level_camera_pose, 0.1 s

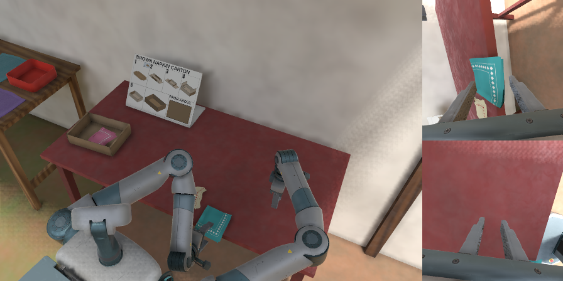R 296 1253 909, 0 100 0, -44 0 -90, 36. L 10 1339 805, 37 55 75, -24 84 -49, 74. Base. Camera 2158, 1 70 71, 100 -2 0
R574813477500600500456500410036 L503835451537555575476584451074 B500500500

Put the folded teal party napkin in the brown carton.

L505839457537555575476584451074
